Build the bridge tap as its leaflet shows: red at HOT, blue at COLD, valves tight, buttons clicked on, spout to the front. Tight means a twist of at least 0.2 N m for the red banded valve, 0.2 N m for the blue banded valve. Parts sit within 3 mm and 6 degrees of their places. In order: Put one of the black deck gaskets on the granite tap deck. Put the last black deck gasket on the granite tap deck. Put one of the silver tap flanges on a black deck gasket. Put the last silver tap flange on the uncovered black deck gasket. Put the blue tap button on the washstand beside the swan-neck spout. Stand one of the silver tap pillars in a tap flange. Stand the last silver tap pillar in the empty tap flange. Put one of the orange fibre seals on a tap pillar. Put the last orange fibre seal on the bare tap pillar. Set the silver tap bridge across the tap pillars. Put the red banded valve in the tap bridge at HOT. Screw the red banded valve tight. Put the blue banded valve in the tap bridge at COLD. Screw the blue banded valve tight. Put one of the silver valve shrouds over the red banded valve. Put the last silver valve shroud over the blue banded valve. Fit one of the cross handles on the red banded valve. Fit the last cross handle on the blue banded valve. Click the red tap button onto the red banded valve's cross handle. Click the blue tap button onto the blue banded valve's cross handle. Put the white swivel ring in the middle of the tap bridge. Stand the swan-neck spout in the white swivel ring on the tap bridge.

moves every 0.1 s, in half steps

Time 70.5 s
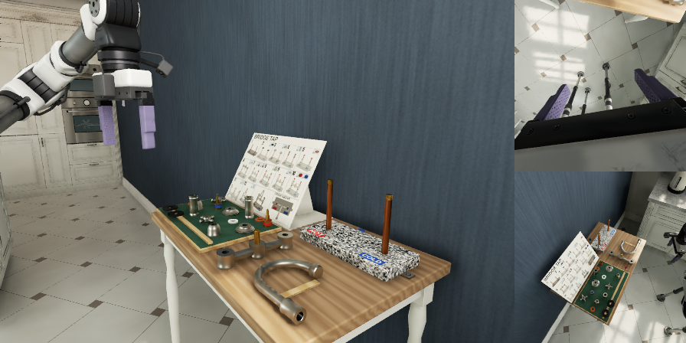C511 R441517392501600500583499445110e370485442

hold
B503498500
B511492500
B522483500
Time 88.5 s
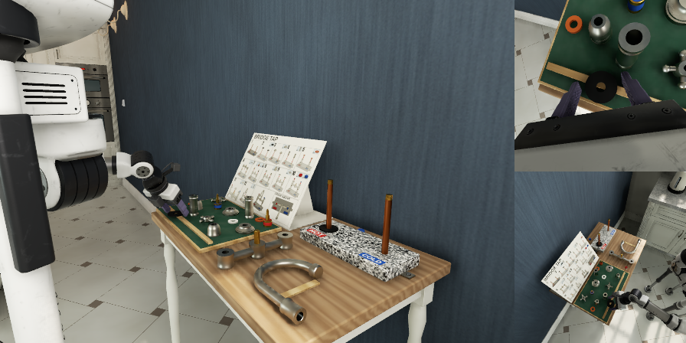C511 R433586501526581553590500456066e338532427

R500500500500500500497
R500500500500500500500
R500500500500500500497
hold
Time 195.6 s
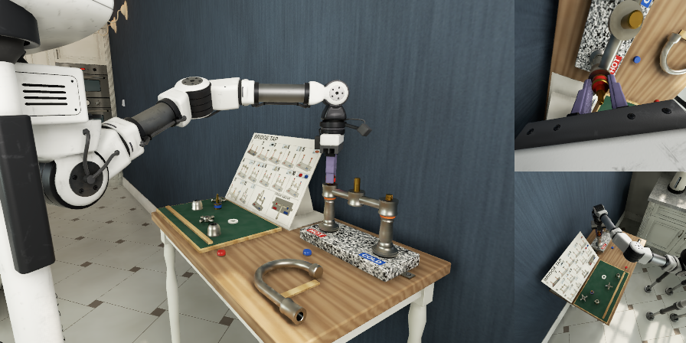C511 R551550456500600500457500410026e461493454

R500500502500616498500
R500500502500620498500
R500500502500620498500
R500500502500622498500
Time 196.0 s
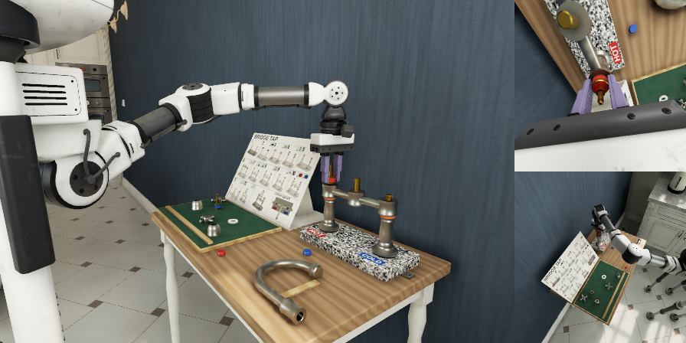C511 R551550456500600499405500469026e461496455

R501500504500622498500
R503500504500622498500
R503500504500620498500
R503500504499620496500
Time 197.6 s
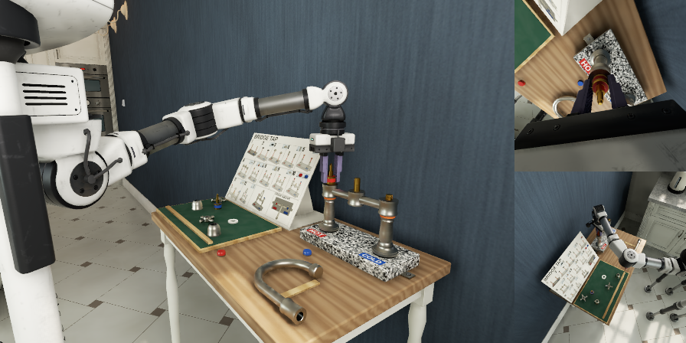C511 R551550457500600500599500511026e462507459

R502500500500620498500
R502500500500620498500
R500500500500620498500
R500500500500620498500
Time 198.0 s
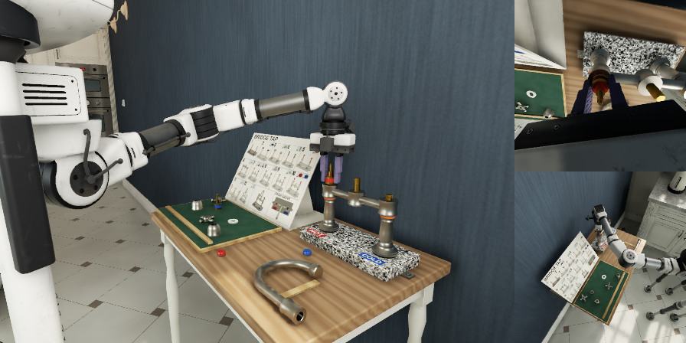C511 R551550456500600500574500433026e462509459

R500498500500620498500
R500498500498614498500
R500498500498574498500
R500498502500530500500
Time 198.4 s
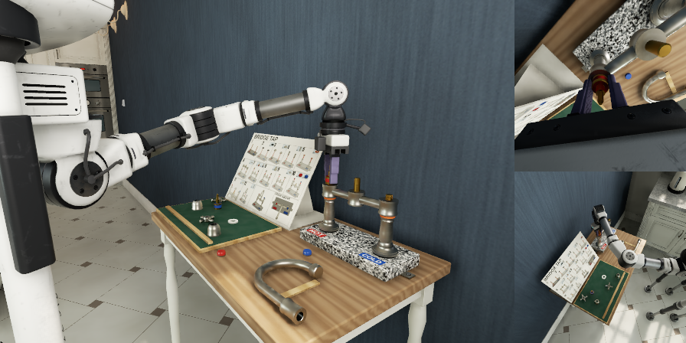C511 R552550456500600500511500401026e463510459

R500498502500506500500
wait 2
R500498502500498500510
R500498502500498500509
hold
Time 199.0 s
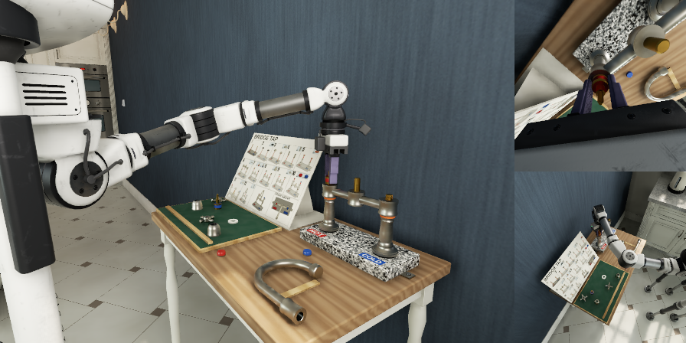C511 R552550456500600500509500400026e463510459

hold
hold
hold
R500502498500476500500
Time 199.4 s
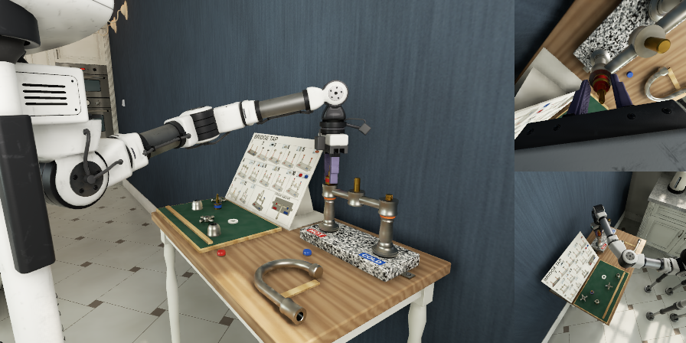C511 R552550457500600500509500400035e463510459

R500502498500432500500
R500500500500396500500
R500500500500380500500
R500500500500378500500
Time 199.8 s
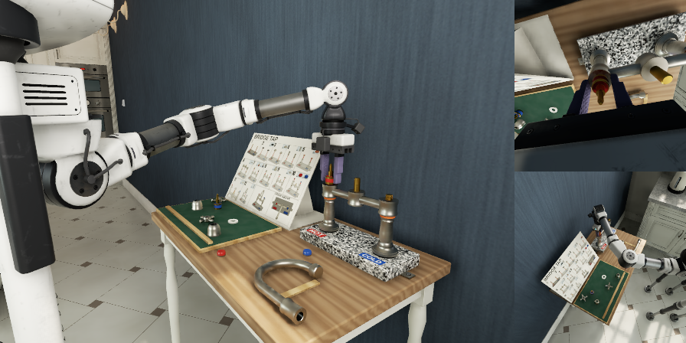C511 R552550456501600500565499424035e462509459

R500500500500380502500
R500498500500380502500
R500500500500380500500
R500500500500380500500
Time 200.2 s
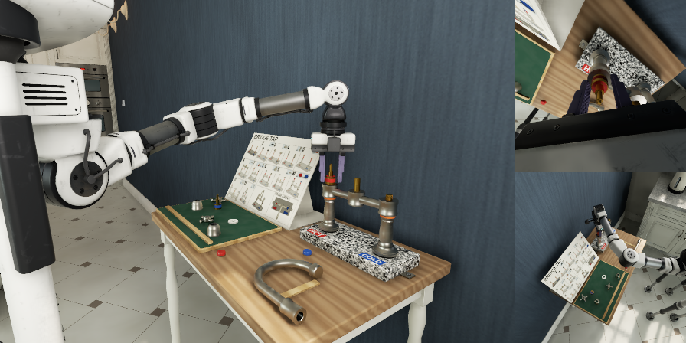C511 R552550456500600500600500497035e462507458

R500500500500380500500
R500500500500380500500
R500500500500380500500
R500500500500380500500
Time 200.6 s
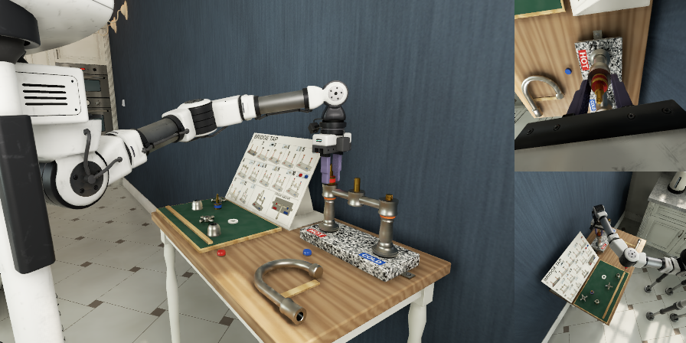C511 R552550456501600500569500572035e461505458

R500500500500380502500e500496498
R500498500500380502500
R500498500500380500500
R500500500500380500500
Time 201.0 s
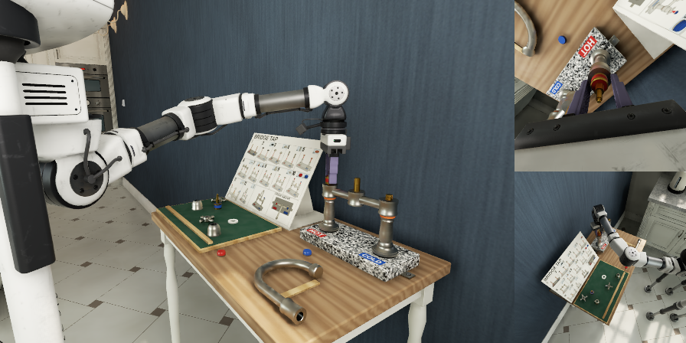C511 R552550456500600500493500600035e462503458

R498500500500380500500
R500500500500380500500
R500500500500380500500
R500500500500380502500
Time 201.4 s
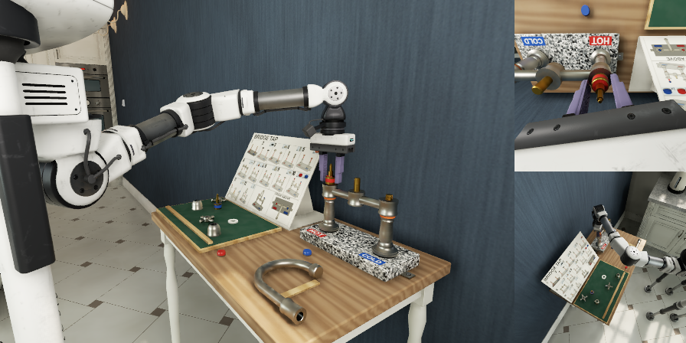C511 R551550456501600500421501561035e461501457

R500500500500380502500
R500500500500380502500
R500500500500380500500
R500500500500380500500
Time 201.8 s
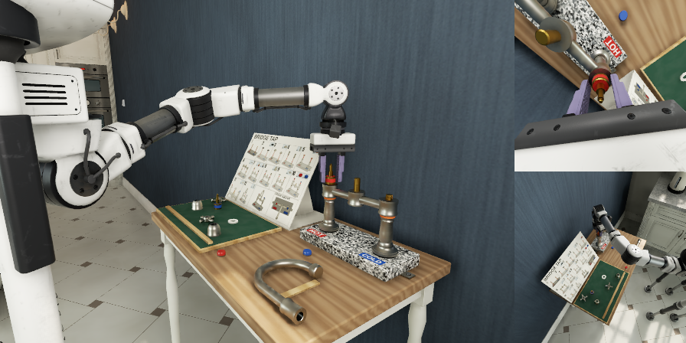C511 R551550456500600500402500482035e461497456

R500500500500380500500
R500498500500380502500
R502500500500380502500
R502500500500406500500
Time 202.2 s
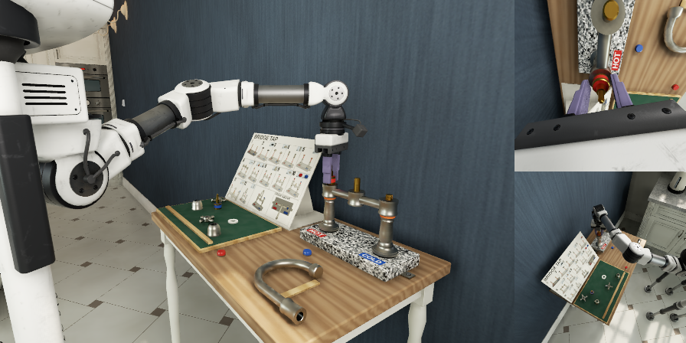C511 R552550457500600500447500415035e461493454

R500500500500450500500
hold
hold
R500500500500500500465
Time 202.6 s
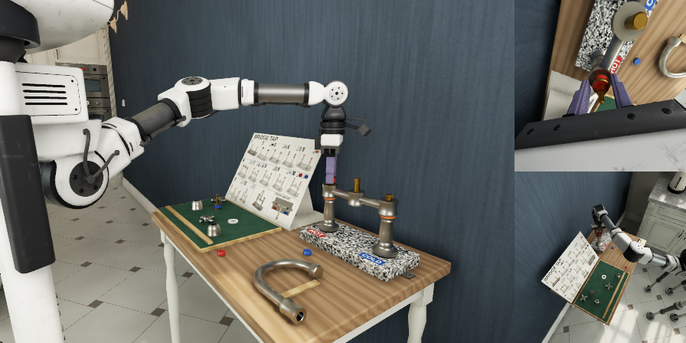C511 R552550457500600500467500406035e461492454

hold
hold
hold
hold
hold
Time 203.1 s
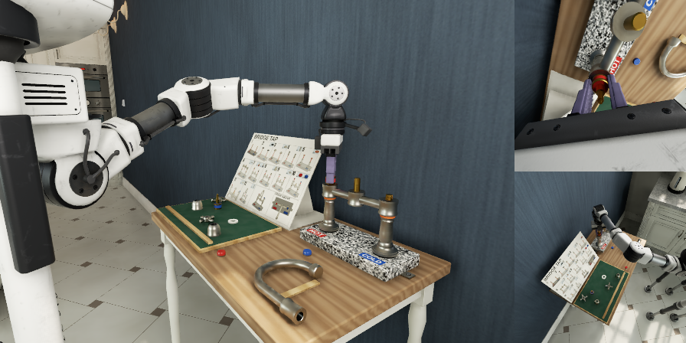C511 R551550456500600500467500405026e461492454

R500500502500526500500
R500500502500570500500
R500500502500606500500
R500500502500618498500
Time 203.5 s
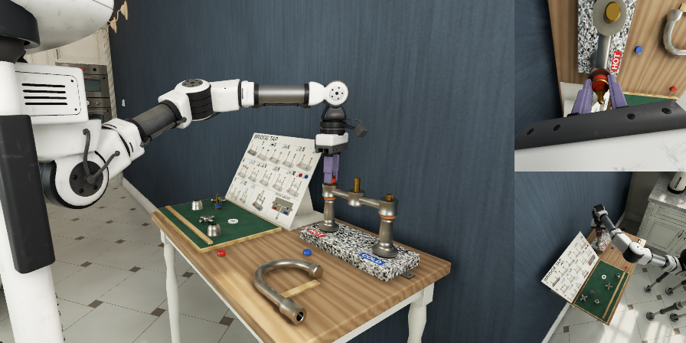C511 R551550456500600500433500426026e461494454

R500500502500622498500
R500500502500622498500
R500500502500622498500
R503500504500620498500
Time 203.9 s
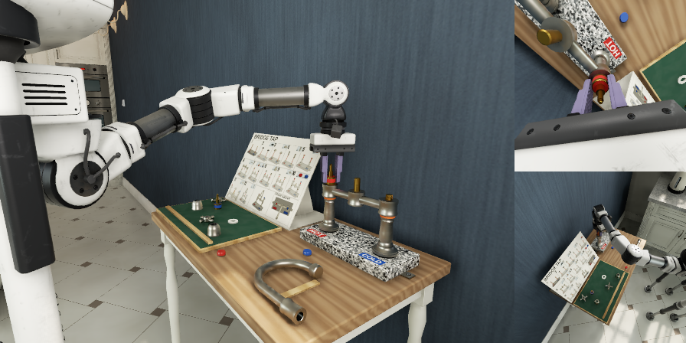C511 R551550456500600500400500500026e461498456

R503500504500620498500
R503500504500622498500
R503500504500622498500
R503500504499622496500
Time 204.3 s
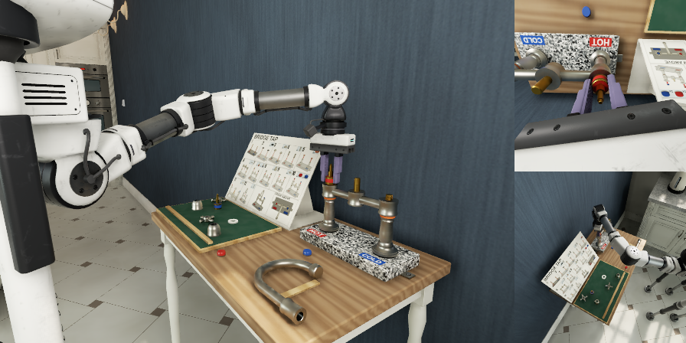C511 R551550456499600500433499574026e461501457

R503500504497622496500
R502500502497622496500
R502500502498620498500
R504500501498622498500
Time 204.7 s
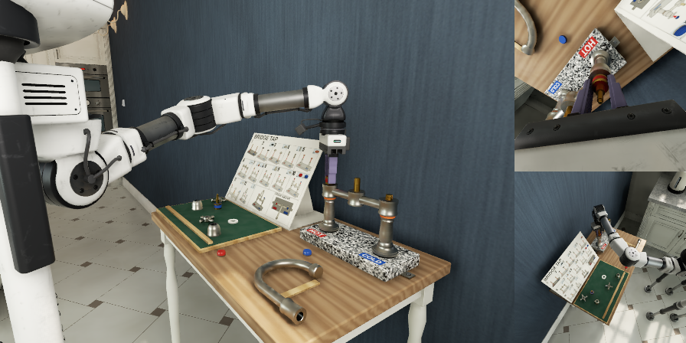C511 R551550456500600500510500599026e461504458

R502500502498622498500
R502500502498622498500
R502498502498622498500
R502498502498622498500
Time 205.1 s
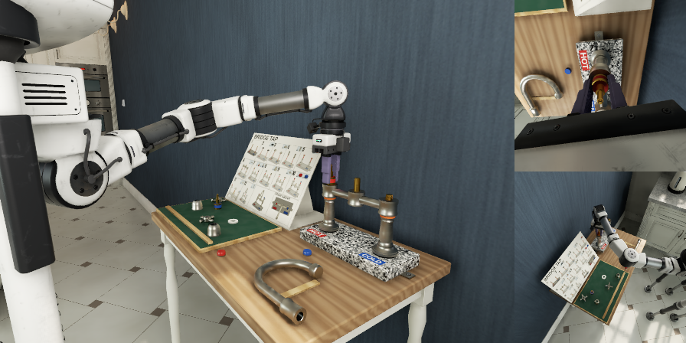C511 R551550456500600501581499559026e461506458

R502498500498622498500
R502498500498620500500
R502498500500620500500
R502498500500622500500
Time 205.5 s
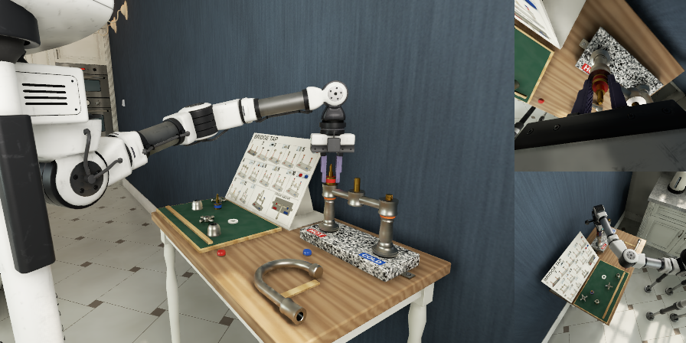C511 R551550456500600500598500480026e462508459

R502498500500622498500
R500498500498620498500
R500498500498620498500
R500498500498620498500
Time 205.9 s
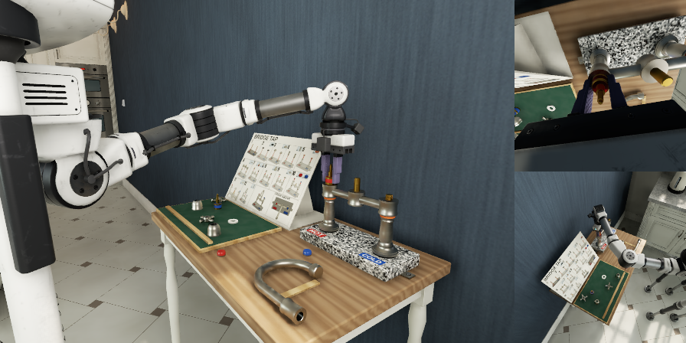C511 R552551456500600500550500413026e462509459

R500498500500596498500
R500498500500552498500
hold
hold
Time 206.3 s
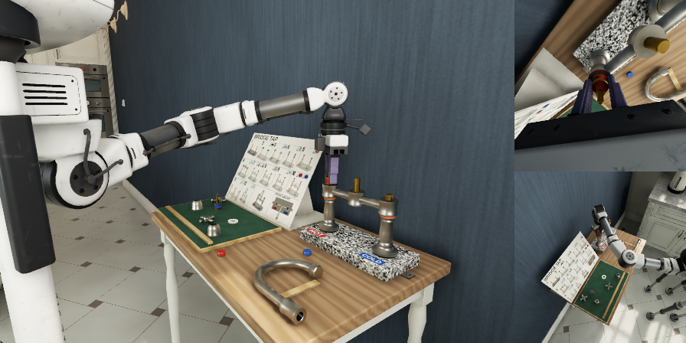C511 R552551456500600500509500400026e463510459

hold
R500498502498498500510
R500498502498498500509
hold
R500498502500500498500
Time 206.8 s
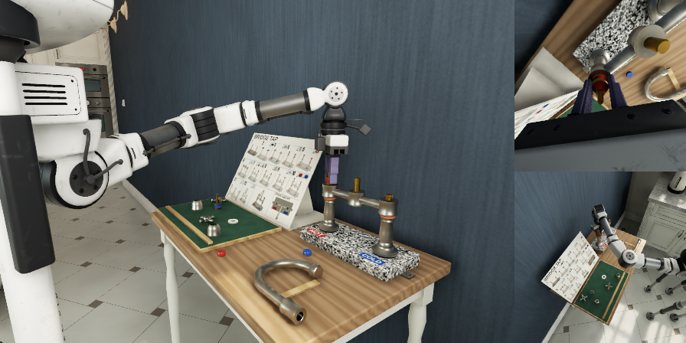C511 R552550456500600500509500400031e463510459

hold
hold
R500492498
R500476498
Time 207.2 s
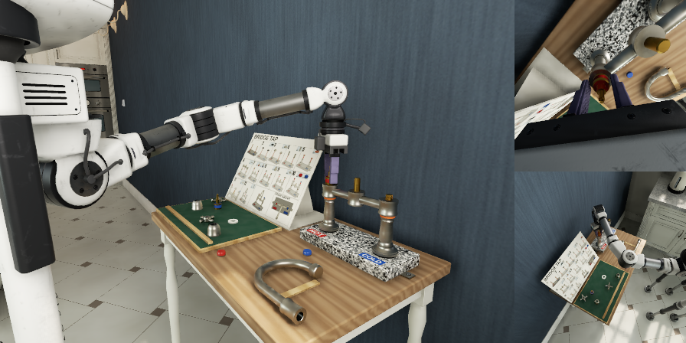C511 R552550457501600500509500400035e462510459

R500470500500476500500
R500482500500432502500
R500496500500396502500
R500500500500382502500
